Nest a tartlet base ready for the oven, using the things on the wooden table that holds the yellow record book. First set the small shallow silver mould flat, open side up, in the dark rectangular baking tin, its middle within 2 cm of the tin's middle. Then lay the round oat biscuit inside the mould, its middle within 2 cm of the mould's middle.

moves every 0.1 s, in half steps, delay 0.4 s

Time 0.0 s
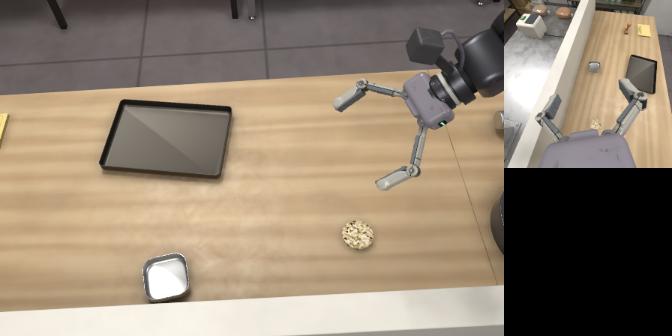C557 R530611327422560481462480590092

hold
R491510499
R478524498498500499500
R458544495496500500500
R440562494493502500500
R430576492491502499500
R427580492491502499500
R426580494490504501500
R427578492488504500500
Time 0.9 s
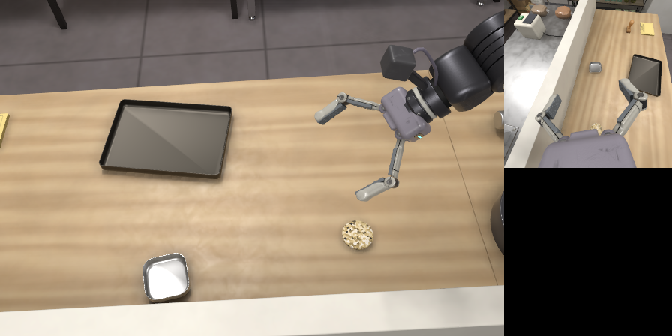C557 R523618327422560479462482591092

R425580491488502500500
R424580493489502498500
R424580493489502498500
R427578492491502499500
R427578492493502500500
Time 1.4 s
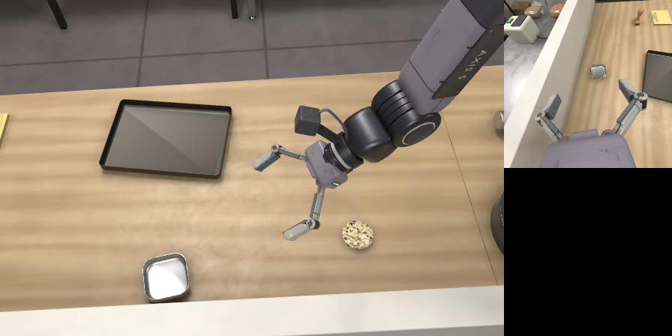C557 R503639325422558476465491593092

R427578492496502500500
R427578492
R427580492
R435574495
R442566495
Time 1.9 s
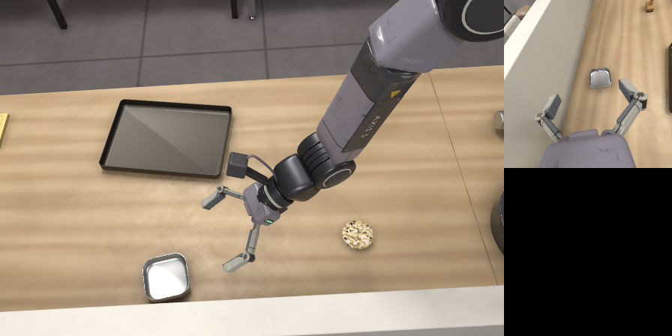C557 R483660322422557473466499594092

R455552496
R467540496
R478526498
R491512499
R497504501
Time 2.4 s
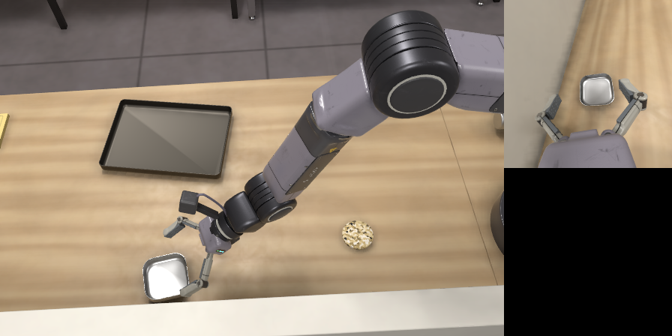C557 R467679321422557472466500594092

hold
hold
R500500500
R494508501
R491518504498502499500
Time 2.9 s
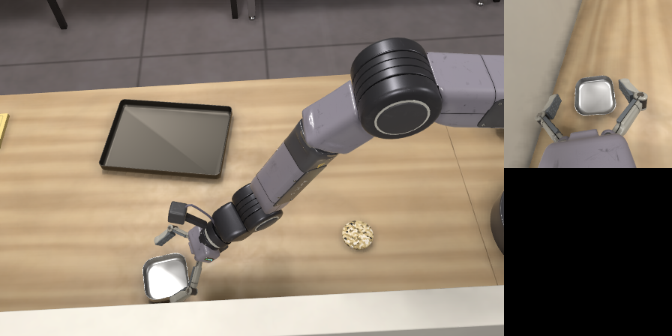C557 R461685320422557472466500594092

R491526504
R492530502
R496526500
R500522500
R500514500
R500510500499500502478
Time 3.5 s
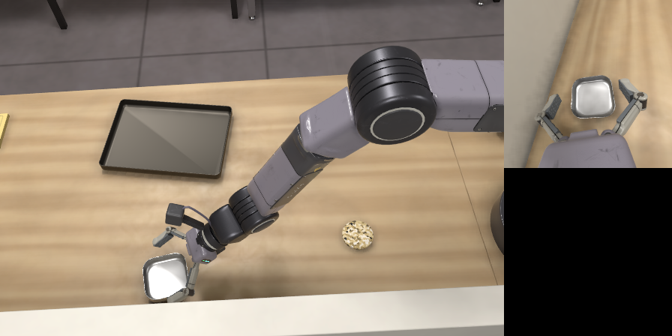C557 R460688321422557473467501594092

hold
R500504500
hold
hold
hold
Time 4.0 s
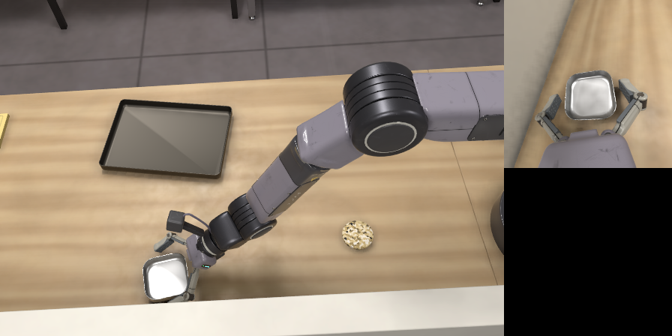C557 R459694321422557473467501594092

hold
hold
R500500500500500500493
R500500500500500500504
hold
hold
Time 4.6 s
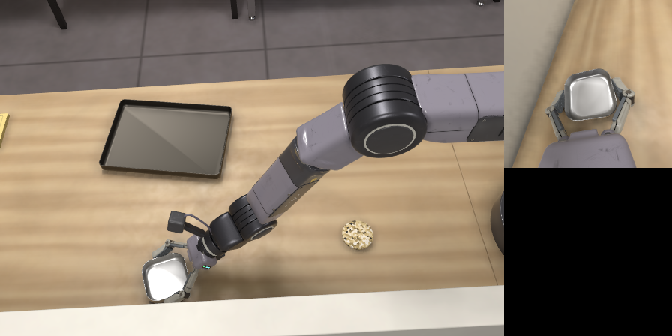C557 R459694321422556472467501594075

R500480500
R500460504
R498442527500502500500
R497438554501504498500
R493450580501504498500
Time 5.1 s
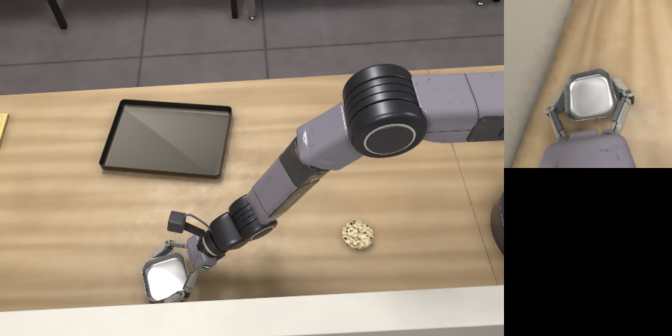C557 R459694321422556472467501594074

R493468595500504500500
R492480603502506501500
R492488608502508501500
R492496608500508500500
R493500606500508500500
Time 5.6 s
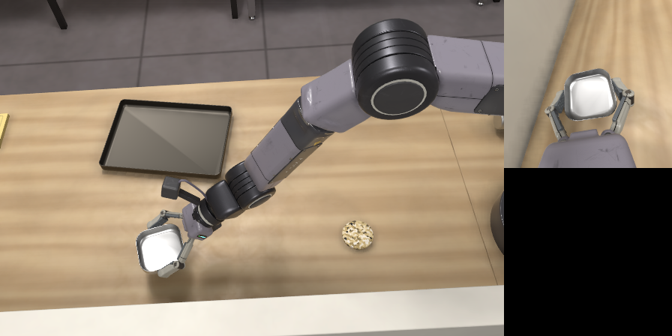C557 R459681331422557474469501595074

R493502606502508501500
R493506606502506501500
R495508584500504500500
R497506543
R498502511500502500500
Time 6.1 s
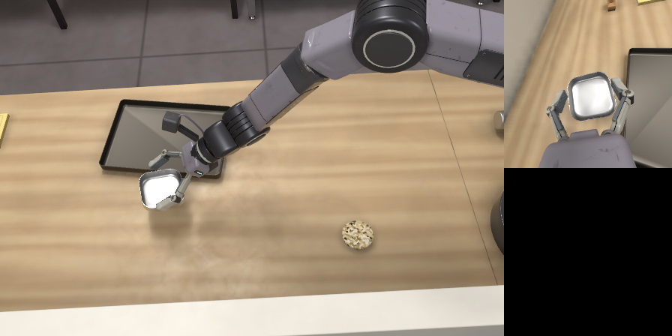C557 R456678359420557479475500597069

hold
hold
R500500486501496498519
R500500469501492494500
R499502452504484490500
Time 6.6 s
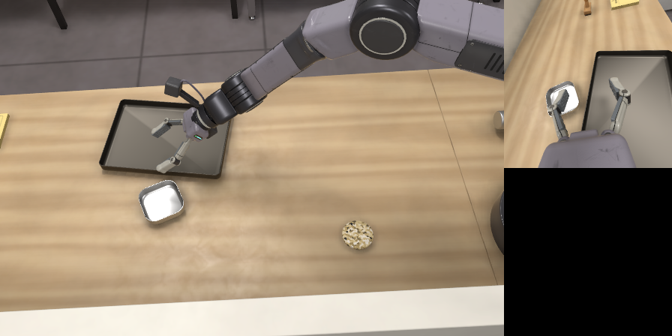C557 R455679376420557482478500598069

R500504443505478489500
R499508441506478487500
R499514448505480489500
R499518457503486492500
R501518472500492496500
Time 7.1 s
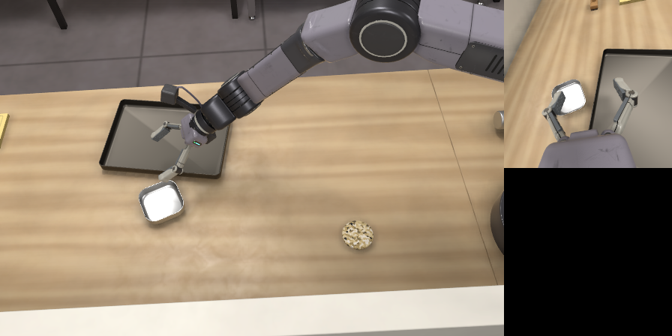C557 R455680371422559479474500597080

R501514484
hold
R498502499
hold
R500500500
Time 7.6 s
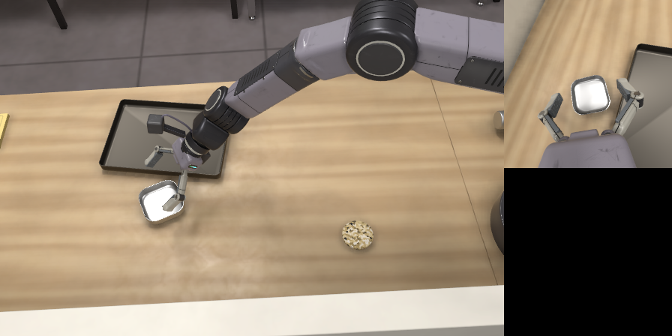C557 R455683357433567469458500591088

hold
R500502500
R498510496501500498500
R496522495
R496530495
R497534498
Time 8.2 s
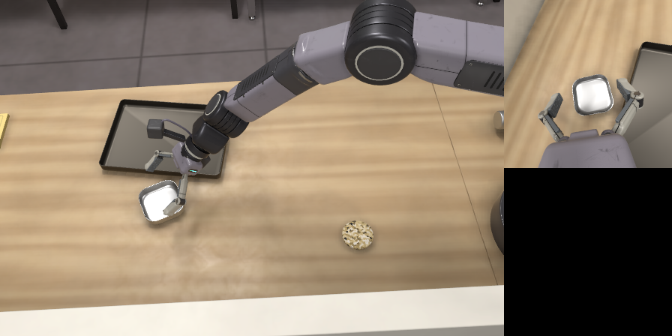C557 R455684357433567468457500590088

R498530499
R500522500
R500516500
R500508500500500500482
R500506500
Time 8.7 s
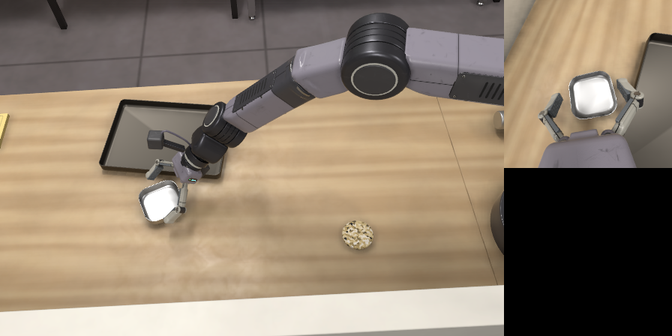C557 R454691356434568469457500590088

hold
hold
R500500500
hold
hold
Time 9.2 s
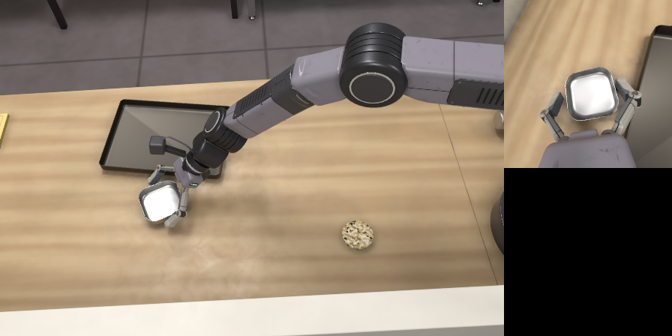C557 R454694356434568469457500590082

R500502500500500500492
hold
hold
R500482500
R501460503500504500500
R499438521500510500500
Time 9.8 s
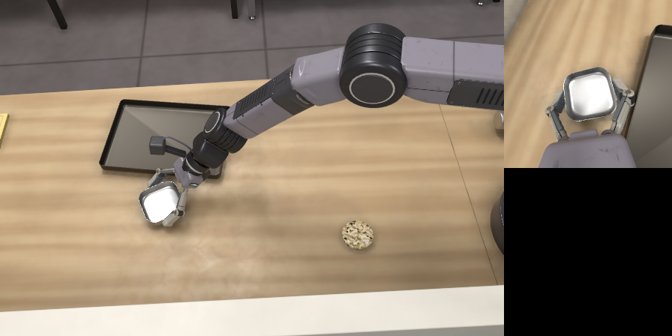C557 R454694356434568469457500590074

R499430544500516500500
R498446572500522500500
R499470593500526500504
R497494604499528502500
R496508601499526502500
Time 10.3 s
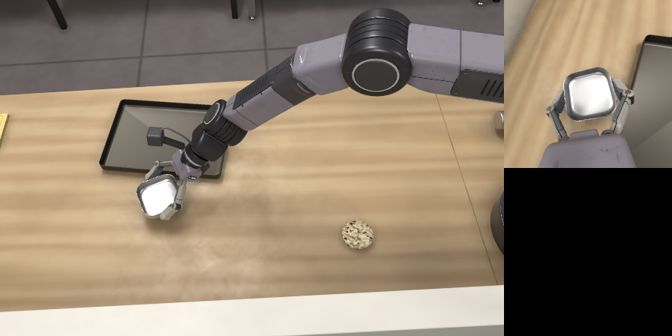C557 R454689356433568470459500591074

R499522589500520500500
R500530573502516501500
R499532551502510501500
R498526534
R498516518
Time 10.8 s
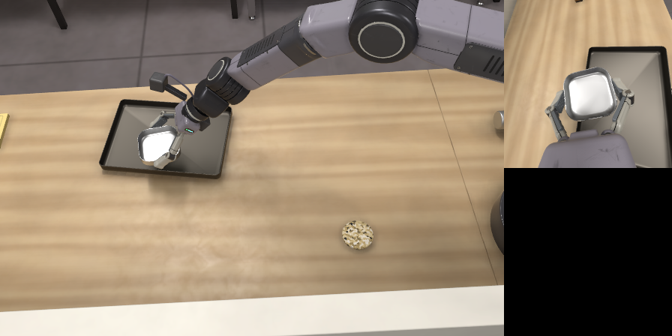C557 R453680381428568486482501598074

R499508509
hold
hold
hold
R502512497
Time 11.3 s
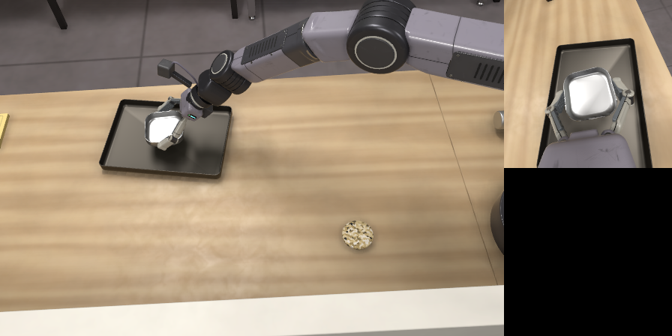C557 R453687393427568492489500599074

R503522495497502501500
R503526495
R502524497500500500500
R500516500
hold
